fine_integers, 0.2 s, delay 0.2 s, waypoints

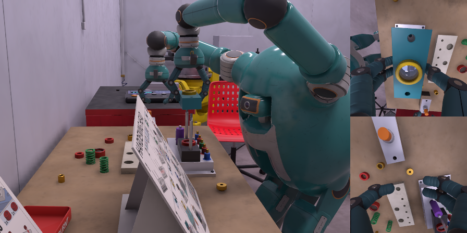R 371 -304 151, -1 0 -100, -88 48 1, 47, tips 0 -33 130, 12 32 131, -12 31 131. L 382 -13 227, -3 1 -100, 94 -34 -3, 49, tips 0 34 145, 12 -32 147, -12 -32 146. Base. Camera 876 960 414, -41 -89 -22, -91 41 1
37089,-30353,15069,16039,-26890,-73,4721,0,-3292,12993,1152,3162,13096,-1152,3116,13084,38151,-1342,22674,-25463,-17929,342,4900,0,3434,14516,1152,-3172,14663,-1151,-3180,14602,0,0,0

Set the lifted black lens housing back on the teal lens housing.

36955,-39084,13069,16967,-26313,-67,4680,0,-3295,12996,1152,3174,13090,-1151,3194,13076,38178,-1303,22878,-25465,-17928,344,3517,0,-708,12896,1151,128,13439,-1151,74,13332,3,10,0
